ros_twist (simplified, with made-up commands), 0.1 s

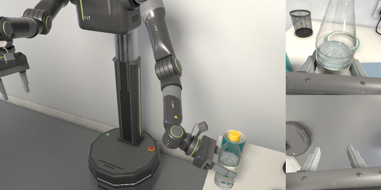R 676 26 288, 0 0 -100, 94 -34 0, 57. L 497 721 84, -6 95 -32, 100 7 0, 59. Camera 1107 703 673, -77 -38 -51, -43 90 -1

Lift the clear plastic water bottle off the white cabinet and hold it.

right_twist: {linear: {x: 0.000, y: 0.000, z: 0.000}, angular: {x: 0.00, y: 0.00, z: 0.00}}
right_gripper: {position: 0.058}
left_twist: {linear: {x: 0.000, y: 0.000, z: 0.000}, angular: {x: 0.00, y: 0.00, z: 0.00}}
left_gripper: {position: 0.054}
